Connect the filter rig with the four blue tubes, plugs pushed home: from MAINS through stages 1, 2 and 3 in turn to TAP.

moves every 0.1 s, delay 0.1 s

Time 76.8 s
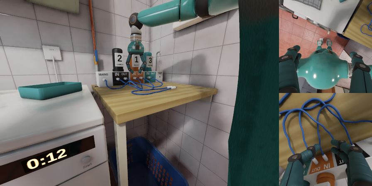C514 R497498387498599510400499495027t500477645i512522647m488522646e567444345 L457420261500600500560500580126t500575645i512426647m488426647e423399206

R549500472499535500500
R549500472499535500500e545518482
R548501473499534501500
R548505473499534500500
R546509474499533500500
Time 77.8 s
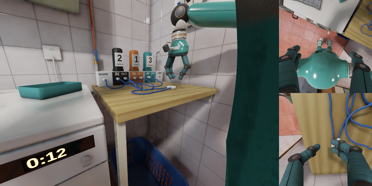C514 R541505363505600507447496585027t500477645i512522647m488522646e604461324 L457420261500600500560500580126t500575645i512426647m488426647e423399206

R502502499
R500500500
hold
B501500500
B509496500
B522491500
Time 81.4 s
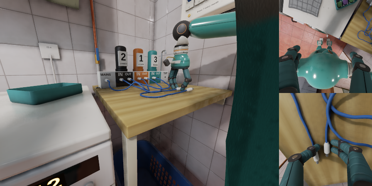C514 R544518363506600506462497592027t500477645i512521646m488522646e606462322 L457420261500600500560500580126t500575645i512426647m488426647e423399206

hold
Rt500505500i500496500m500496500
hold
Ri500496500m500496500
Rt500505500i500495500m500496500
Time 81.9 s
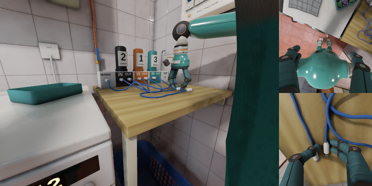C514 R544517363506600505462497592023t500479646i512519646m488519646e606462323 L457420261500600500560500580126t500575645i512426647m488426647e423399206

Rt500505500m500496500
Rt500505500i500495500m500496500
Rt500505500i500495500m500495500
Rt500505500i500495500m500495500
Rt500506500i500495500m500495500
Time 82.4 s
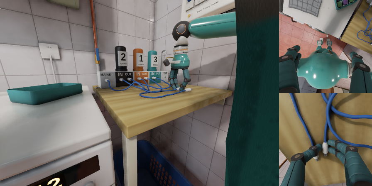C514 R544517363506600505462497592013t500483646i512513647m488514646e606462323 L457420261500600500560500580126t500575645i512426647m488426647e423399206

Rt500507497i500496498m500496498
Rt500519491i500487494m500487494
Rt500530483i500478489m500478489
Rt500532480i500475487m500475487
Rt500531481
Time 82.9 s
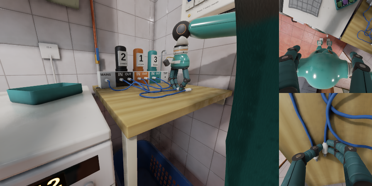C514 R544518364506600506462497592007t500486645i512510646m488511646e606462322 L457420261500600500560500580126t500575645i512426647m488426647e423399206

hold
hold
R505496505499496500500
R510490512499491499500
R513482521498484499500
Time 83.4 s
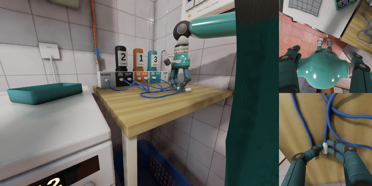C514 R546516365506600505457497590007t500487644i512510646m488512646e606462322 L457420261500600500560500580126t500575645i512426647m488426647e423399206

R512478527497477498500
R505479533498471498500
R498483538499466498500
R495486539499464498500e479486519
R495487538500463497500
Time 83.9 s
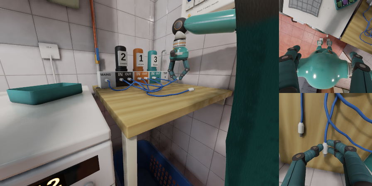C514 R548506382506600505419502559007t500487644i512511646m488512646e600460328 L457420261500600500560501580126t500575645i512426647m488426647e423399206

R494490536500463497500
R492494533500464498500
R491500529500464499500
R490504526501463499500
R489505524501463499500
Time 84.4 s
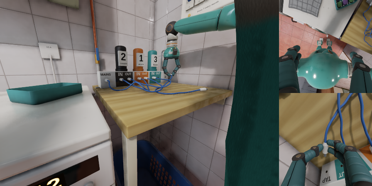C514 R544503400506599509400506495007t500487644i512511646m488512646e589454336 L457420261499600500560501580126t500575645i512426647m488426647e423399206

R489505524501464499500
R490506522501468499500
R492507519501474499500
R493507516501485499500
R493508513501494499500
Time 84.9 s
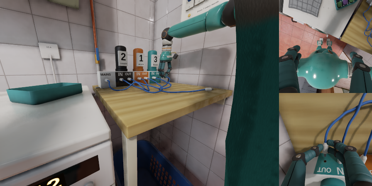C514 R538507412502599512419509441007t500487644i512511646m488512646e578450342 L457420261499600500560501580126t500575645i512426647m488426647e423399206

R495505507
R499502502
hold
R501500500
hold
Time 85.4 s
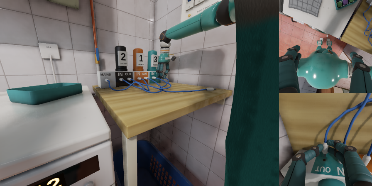C514 R537508414502599513420509440007t500487644i512511646m488512646e575449343 L457420261500600500560501580126t500575645i512426647m488426647e423399206

hold
R498500504500499501500
R497500508499498501500
R497500508
R496500507500499500500
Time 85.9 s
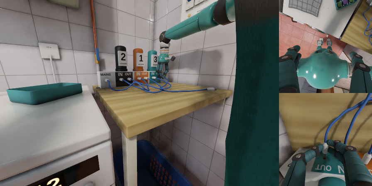C514 R536508416501599512421508439007t500487644i512511646m488512646e573448344 L457420261500600500560501580126t500575645i512426647m488426647e423399206

R497500505
R498499505
R497499505
R496500505
R497500504501500500500
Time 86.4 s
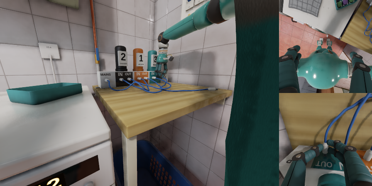C514 R535508419501599512422508438007t500487644i512511646m488512646e568447345 L457420261500600500560501580126t500575645i512426647m488426647e423399206

hold
hold
hold
R496499505
R494499508
R494499508
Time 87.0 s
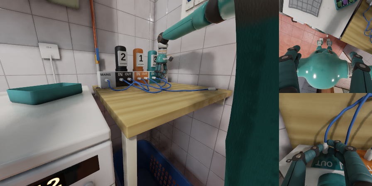C514 R534508420501599512422508439007t500487644i512511646m488512646e566446346 L457420261499600500560500580126t500575645i512426647m488426647e423399206

R494499509
R494499509
R494499508
hold
hold
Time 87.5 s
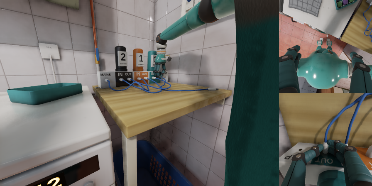C514 R533508422502599511422508438007t500487644i512511646m488512646e561446347 L457420261499600500560500580126t500575645i512426647m488426647e423399206

R497499503
R498499501
R500499499
R500499498
R500500498
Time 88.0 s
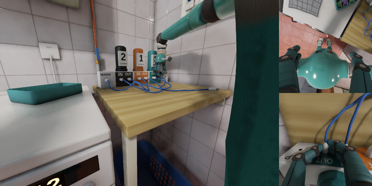C514 R533508421501599512422509439007t500487644i512511646m488512646e563446346 L457420261500600500560501580126t500575645i512426647m488426647e423399206

hold
hold
R500499500t500527485i500478489m500478489
Rt500513493i500491495m500490495
R500499500t500497500i500505499m500505499
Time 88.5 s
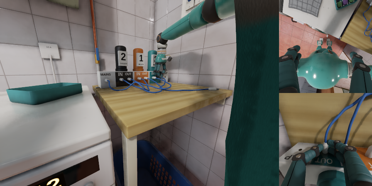C514 R533508421501599512422509439007t500487644i512511646m488512646e564446346 L457420261500600500560501580126t500575645i512426647m488426647e423399206

R500498500t500491501i500510500m500510500
R501492498t500490502i500511501m500510501
R503485494500501500500t500492501i500507501m500507501
R508478488499506500500t500497500m500502500
R513475481499513501500
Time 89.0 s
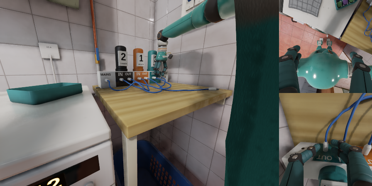C514 R534504419501599512421509440028t500477646i512522647m488522647e566446345 L457420261500600500560501580126t500575645i512426647m488426647e423399206

R520484473499525501500t500501500e536512488
R525495466499536501500
R528499463499541501500
R528500463499542502500
R528501463499543502500
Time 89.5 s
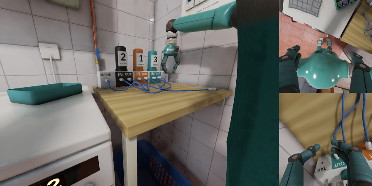C514 R547498403505599510400506493027t500477645i512522647m488522646e585454339 L457420261500600500560500580126t500575645i512426647m488426647e423399206

R528501463499543502500e532514476
R528500463500542502500e530504474
R529499463500542502500e530496469
R528499463500542502500e528498468
R528501463501543502500e527505466
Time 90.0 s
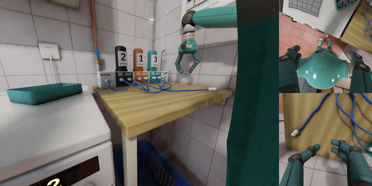C514 R563498383506600506425501566027t500477645i512522647m488522646e603459325 L457420261500600500560500580126t500575645i512426647m488426647e423399206

R528505463501542502500
R527510464501540501500
R523515470501535500500
R518519476501528500500
R513517483500520500500
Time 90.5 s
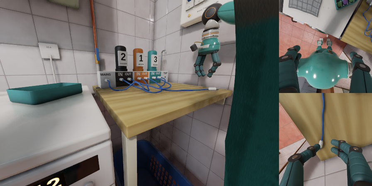C514 R577503365507600504486497599027t500477645i512522647m488522646e616464307 L457420261500600500560500580126t500575645i512426647m488426647e423399206

R508512489500513500500
R504506495
hold
R500500500
hold
R500501500
R503506502500501501500
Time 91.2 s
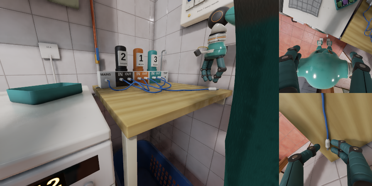C514 R580507361508600503502497600027t500477645i512522647m488522646e619466300 L457420261500600500560501580126t500575645i512426647m488426647e423399206

R506513504500502501500
R506519505
R505521504500501500500
R503518502
R501514500
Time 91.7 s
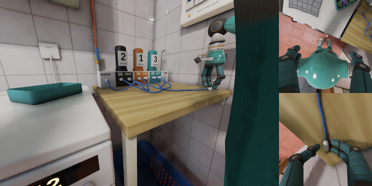C514 R583516363507600503505497600027t500477645i512522647m488522646e619470299 L457420261500600500560501580126t500575645i512426647m488426647e423399206

R500508500
hold
Ri500499500
hold
Rt500503500i500496500m500496500
Rt500504500i500495500
Rm500495500
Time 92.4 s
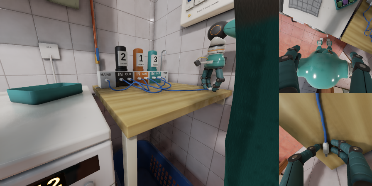C514 R583517363507600503505497600025t500478645i512521646m488520646e619470299 L457420261500600500560500580126t500575645i512426647m488426647e423399206

Rt500504500i500495500m500495500
Rt500504500i500495500m500495500
Rt500504500m500495500
Rt500505500i500495500m500495500
Ri500495500m500495500
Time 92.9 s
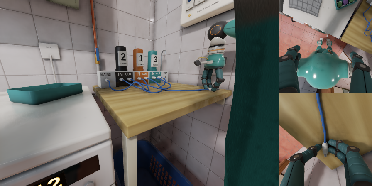C514 R583517363507600503505497600016t500481645i512515646m488514647e619470299 L457420261500600500560500580126t500575645i512426647m488426647e423399206

R500503501t500505500i500495500m500498500
Rt500500499i500495500m500501500
Ri500495500
Rt500508497i500496498m500493497
Rt500521491i500488494m500484493
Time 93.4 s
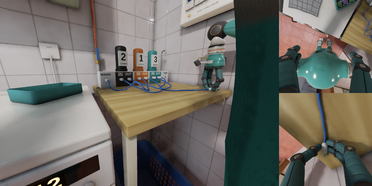C514 R583517363507600503505497600012t500481645i512509647m488512647e619470299 L457420261500600500560500580126t500575645i512426647m488426647e423399206

Rt500531484i500481490m500477489
Rt500532482i500477487m500475487
hold
hold
R499493501499499500500i500477488
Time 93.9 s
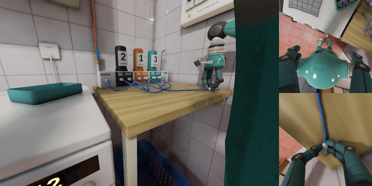C514 R583518363507600503505497600007t500486644i512509646m488511646e619470299 L457420261500600500560500580126t500575645i512426647m488426647e423399206

R498483504499496500500
R495474510499489500500
R491471516499481500500
R488478524498473499500
R486489530496468499500
